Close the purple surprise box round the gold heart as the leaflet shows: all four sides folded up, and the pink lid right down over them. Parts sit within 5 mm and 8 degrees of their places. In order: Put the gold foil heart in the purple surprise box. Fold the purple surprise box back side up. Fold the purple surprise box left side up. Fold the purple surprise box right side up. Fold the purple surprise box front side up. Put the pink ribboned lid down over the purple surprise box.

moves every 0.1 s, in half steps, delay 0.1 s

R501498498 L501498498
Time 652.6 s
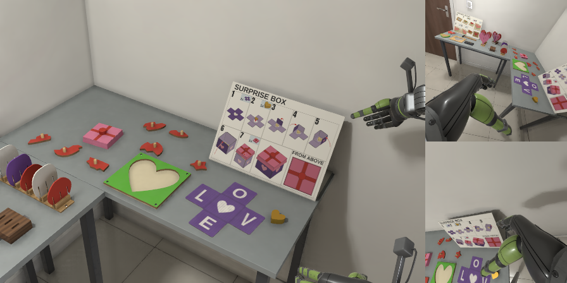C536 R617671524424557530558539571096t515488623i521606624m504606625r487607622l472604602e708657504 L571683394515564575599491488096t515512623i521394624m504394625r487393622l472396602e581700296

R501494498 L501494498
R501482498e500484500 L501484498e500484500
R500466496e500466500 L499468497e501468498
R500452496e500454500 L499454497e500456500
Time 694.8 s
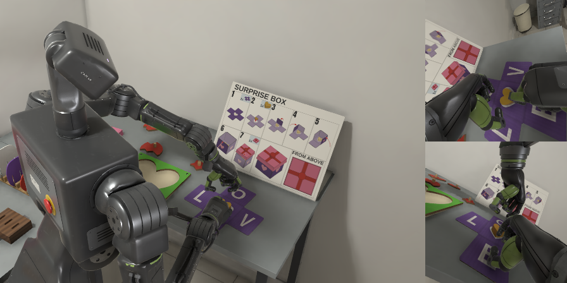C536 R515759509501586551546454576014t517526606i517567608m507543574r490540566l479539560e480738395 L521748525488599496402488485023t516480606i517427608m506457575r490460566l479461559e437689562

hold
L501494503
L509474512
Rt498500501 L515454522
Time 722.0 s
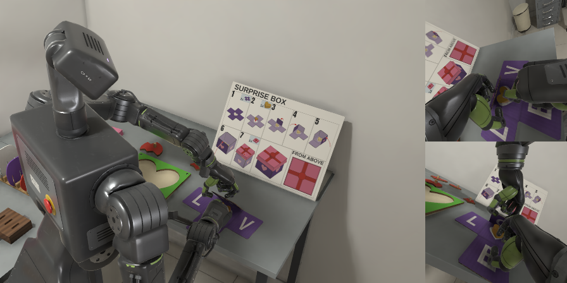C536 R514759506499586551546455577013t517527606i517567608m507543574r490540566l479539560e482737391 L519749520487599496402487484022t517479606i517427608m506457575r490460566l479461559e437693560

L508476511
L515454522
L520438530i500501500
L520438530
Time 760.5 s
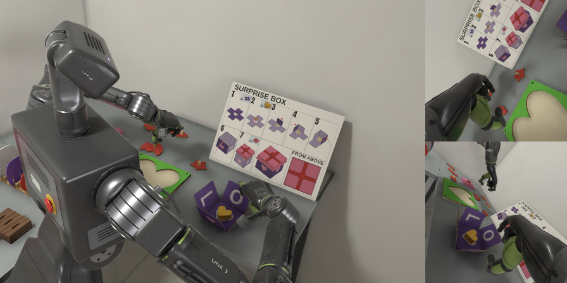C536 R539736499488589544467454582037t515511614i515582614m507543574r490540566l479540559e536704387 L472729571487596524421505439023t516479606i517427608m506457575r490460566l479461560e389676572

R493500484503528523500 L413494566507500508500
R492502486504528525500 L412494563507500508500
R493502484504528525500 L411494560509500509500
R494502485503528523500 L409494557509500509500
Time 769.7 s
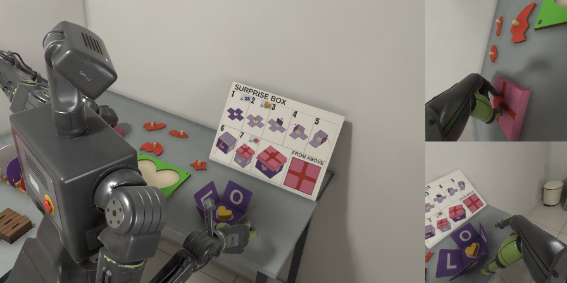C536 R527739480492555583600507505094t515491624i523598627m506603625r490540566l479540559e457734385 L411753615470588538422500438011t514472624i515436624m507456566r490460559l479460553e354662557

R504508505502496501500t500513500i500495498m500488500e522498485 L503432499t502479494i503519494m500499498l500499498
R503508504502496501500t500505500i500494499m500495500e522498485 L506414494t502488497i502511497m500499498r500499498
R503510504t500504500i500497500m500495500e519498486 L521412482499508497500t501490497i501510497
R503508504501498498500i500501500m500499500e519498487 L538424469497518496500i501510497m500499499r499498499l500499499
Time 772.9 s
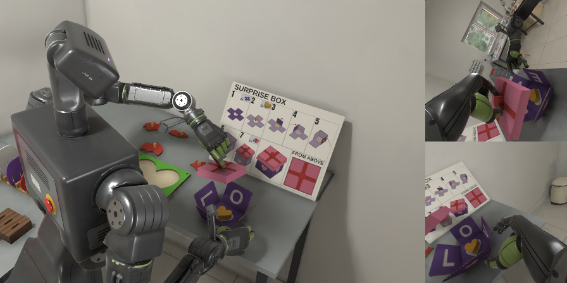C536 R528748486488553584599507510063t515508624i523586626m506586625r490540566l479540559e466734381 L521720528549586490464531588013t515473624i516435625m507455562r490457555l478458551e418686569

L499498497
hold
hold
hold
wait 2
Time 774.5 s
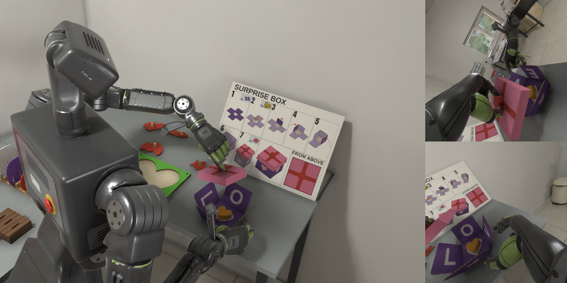C536 R527748487487553584599507511068t515505624i523589626m506589625r490540566l479540559e466734382 L520726532552585487466535587013t515473624i516435625m507455562r490457555l478458551e416691568

R497500505 L498536499
R497500505 L500522488t501492498
R499498506e508504502 L501506478e504500500
R497500510e514504503 L503494463e510492503
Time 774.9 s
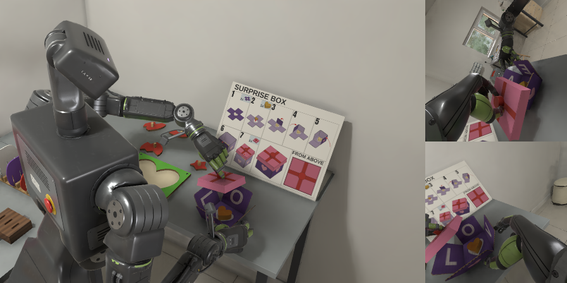C536 R527748489488553584599506511068t515505624i523589626m506589625r490540566l479540559e466735384 L520734532552584486466535587013t515473624i516435625m507455562r490457555l478458551e416695566

R496502516e513506510 L504486456499500502500
R496502523e507506520 L504482456
R496502528e511508522 L503482463499502502500
R497502530e520506518 L501484469
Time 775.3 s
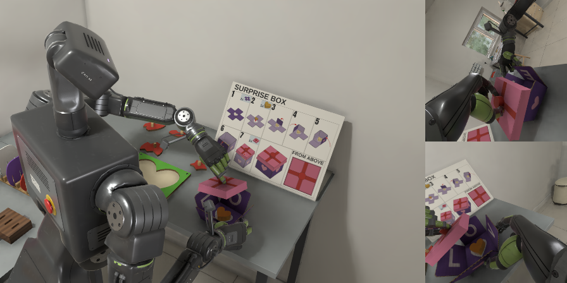C536 R527749493487553584599506511068t515505624i523589626m506589625r490540566l479540559e468736386 L521732524551585485466536587013t515473624i516435625m507455562r490457555l478458551e418693566

R496502528e524506514 L501486473499500502500
Re516502509 L501490482
R498498503
hold
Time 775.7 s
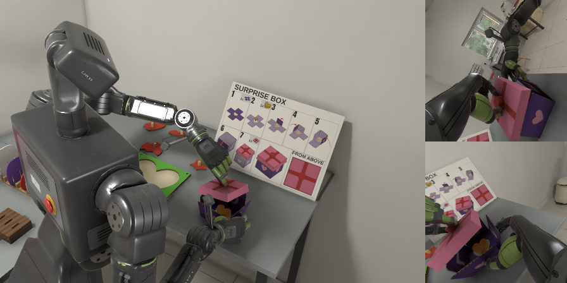C536 R526750498487553584599506511069t515505624i523589626m506589625r490540566l479540559e472737389 L522730519550585485466535587013t515473624i516435625m507455562r490457555l478458551e420692567

R498498499
hold
R498498503 L500498496
R499498511e509502508 L501494487
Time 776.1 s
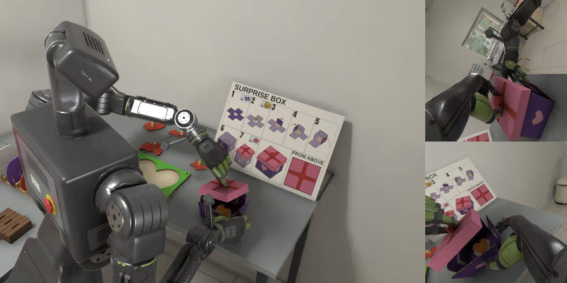C536 R526750498487553584599506511069t515505624i523589626m506589625r490540566l479540559e472737389 L522730518550585485466535587013t515473624i516435625m507455562r490457555l478458551e420692566

R497498517e516502509 L502492480
R497498517e517502510 L502492480502500501500
R498498512e510504510 L501494482
R499498506e505502507 L500498488
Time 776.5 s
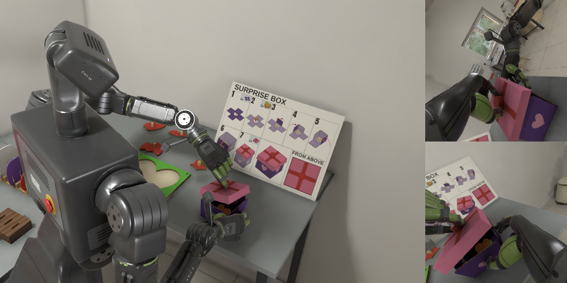C536 R526750501487553584599506511069t515505624i523589626m506589625r490540566l479540559e474738391 L522729516550585485466535587014t515474624i516435625m507455562r490457555l478458551e422691567

R498498503e502502505 L499502490504502500500
Re501500503 L501504487515502502500
R497498501 L501508482524500502500t503488498i500509498
Rt501501500 L500510479529500502500t504486497i501511497
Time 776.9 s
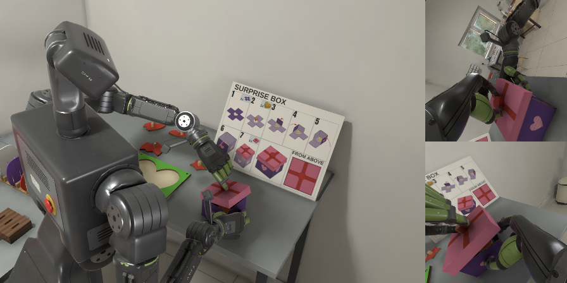C536 R526750502487553584599506511069t514505624i523589626m506589625r490540566l479540559e475738392 L522730514549587490466530589014t514474624i516436625m507455562r490457555l478458551e424689567

R499498497 L499514481530500503500t504483496i501513496
R499498493i501499499 L499516486531500501500t504481495i502514495
R499498493t502501500 L499514490525500500500t504479494i502516494
Lt504478493i503518493
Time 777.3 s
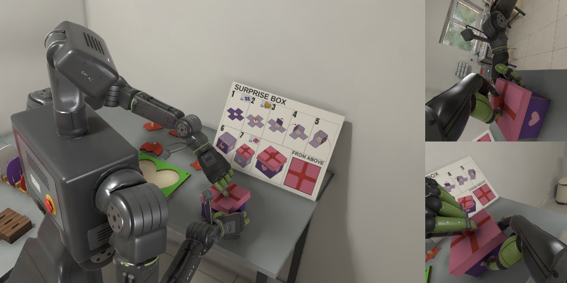C536 R526750502487553584599506511069t514504624i524589625m506589625r490540566l479540559e475738391 L523733511547588509466508594013t514474624i515436625m507455562r490457555l478458551e430683567

R499498497 L499498497503500499500t503482495i502514495
Ri499500501 Lt502489497i501508498
L498498499t502492498i501506499
R500498488t501493500i500507500m500507500 L498500499502500501500e503490502
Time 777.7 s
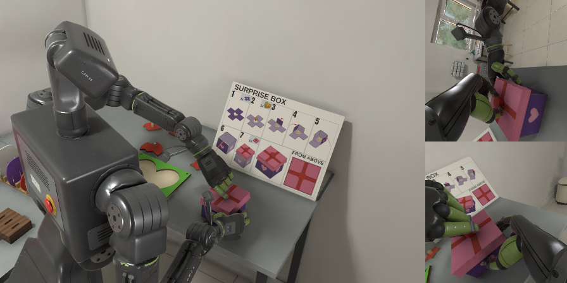C536 R526750501487553584599506511069t515505624i524589625m506589625r490540566l479540559e475738390 L523734511547587514466503594013t515473624i515436624m507455562r490457555l478458551e431682567

R502498471t501491500i500507500 L499500502506500501500i501507498e506488501
R504496452t500493500 L499500502506500501500t500490498i501510497
R507490438t499498500 L499502502
R507488430 L499502502
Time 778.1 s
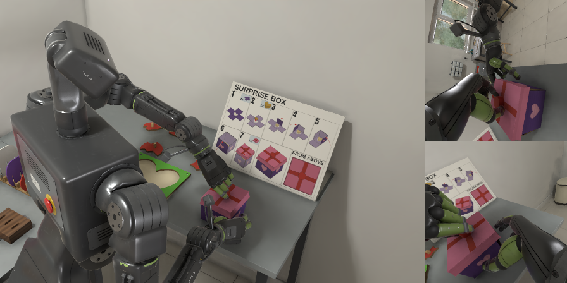C536 R526749496487553584599506511083t516497624i524596625m506595625r490540566l479540559e475736385 L523735511547587517466500594013t516473624i515435625m507455562r490457555l478458551e432681567

R507488435 L497502501
R504490452t500501500 L497502501
R501494473
R499498490
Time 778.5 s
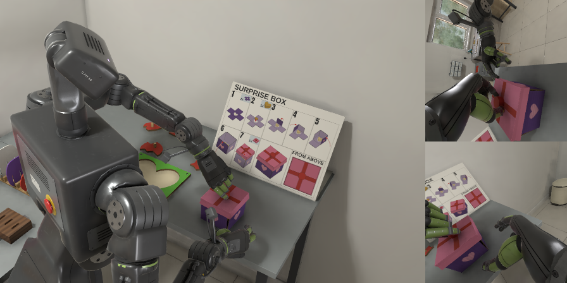C536 R528747483487553584599506511083t515497624i524596625m506596625r490540566l479540559e476730372 L523735511547587517466500594013t516473624i515435625m507455562r490457555l478458551e432681567

R499498497
hold
hold
hold
L494504499
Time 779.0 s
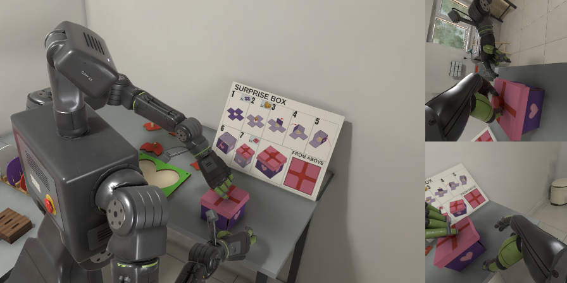C536 R528747481487553584599506511083t515498624i524596625m506596625r490540566l479540559e476729370 L523735512547587517466500594013t516473624i515435625m507455562r490457555l478458551e432681567

L489508499501500498500
L491510500
L496508500
L498506499
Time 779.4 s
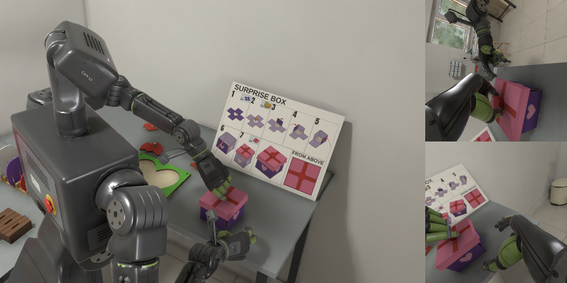C536 R528747482487553584599506511083t515498624i524596625m506596625r490540566l479540559e476729370 L522737512547587517466500594013t515473624i515435625m507455562r490457555l478458551e431682567

L498504499
L498502499t499490498i502509498
Lt499488497i502510497
L498502499t500486497i502513497
Lt500484496i502515496
Lt501482495i503517495
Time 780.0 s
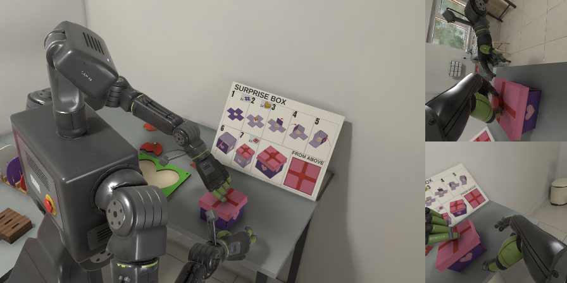C536 R528747481487553584599506511083t515498624i524596625m506596625r490540566l479540559e476729370 L522738512547586517466500594012t514473624i516436625m507455562r490457555l478458551e431683567

Lt501479494i503519493
R499498497 Lt501483495i502515495
R500494491 L498500499t500494499i501505499
R502488485 L498498499t500501500i500499500
R502486480 L500496500t500503500i500497500
R502486480 L500494500t500505500i500495500
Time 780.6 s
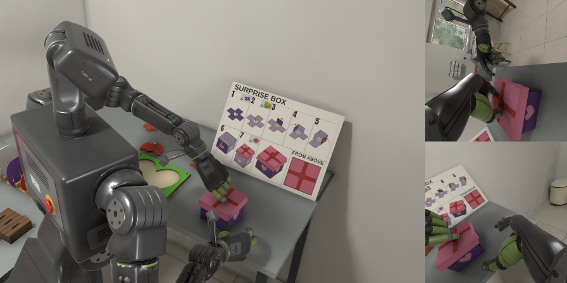C536 R528746479487553584599506511083t515498624i524596625m506596625r490540566l479540559e476728369 L521738512547587517466500594015t514475625i515434625m507455562r490457555l478458551e431683567

R504486481e510486478 L498492499t500516499i500482500m500501505r500502504l500502503
R502488480e510486478 L498484499t501522500i500477501m500502507r500501503l501503505
R502486480e507486479 L497460501t501517500i500482500m500502507r500502506l501502506
R502484480e505484480 L494434499m499500506r500501504
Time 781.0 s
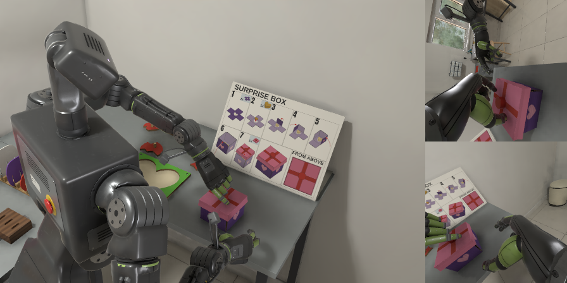C536 R529743475487553584599506511083t515498624i524596625m506596625r490540566l479540559e478725364 L522736512547587517466500594043t515493625i515413626m507456568r490459559l478460554e431682567

R502486480e505484480 L481420496t500502500m499500505l501500504
R503488479e505484480 L468416496r500500502l500500502
R502486480e505484480 L456416496r500500502l500500502
R501486482e503484483 L453424494r500500502
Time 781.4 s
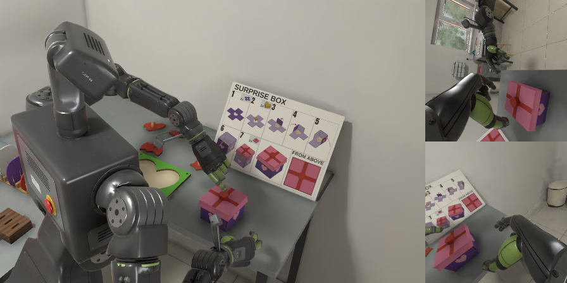C536 R530741471487553584599506511083t515498624i524596625m506596625r490540566l479540559e479722360 L517719511547586517466500594049t515497625i515409625m506457574r490460563l478461559e429674570

R501492489e501490489 L468454496r500500502
Re500496496 L488482498r500500502
R500498500
hold
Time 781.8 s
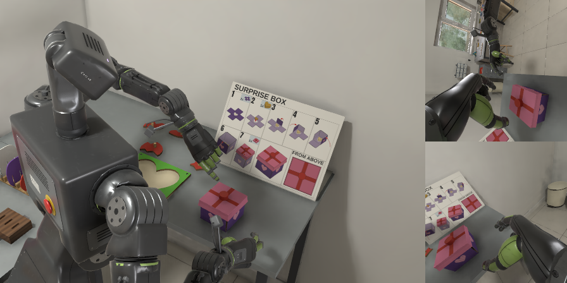C536 R530740469487553584599506511083t515498624i524596625m506596625r490540566l479540559e479720357 L511711510547586517466500594049t515497625i515409625m506457574r490460566l478461560e424669572

hold
hold
hold
R497498501
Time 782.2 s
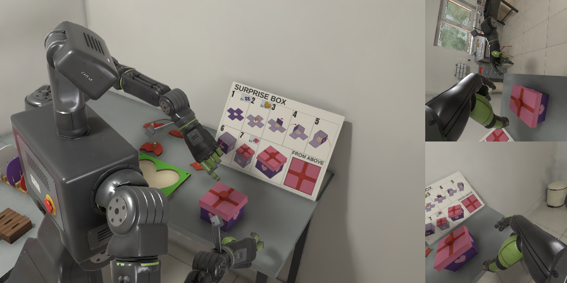C536 R530740469487553584599506511083t515498624i524596625m506596625r490540566l479540559e479719357 L512711510547587517466500594049t515497625i515409625m506457574r490460566l478461560e425669572

hold
R497498501
hold
hold
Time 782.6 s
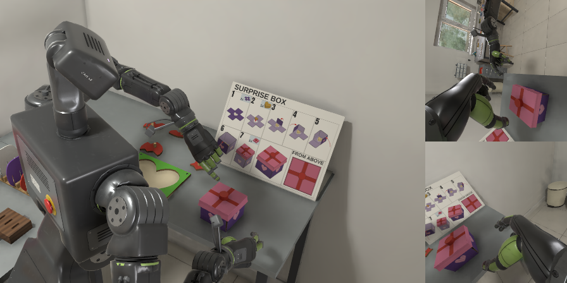C536 R530740469487553584599506511083t515498624i524596625m506596625r490540566l479540559e479720358 L512711510547587517466500594049t515497625i515409625m506457574r490460566l478461560e425669572

done
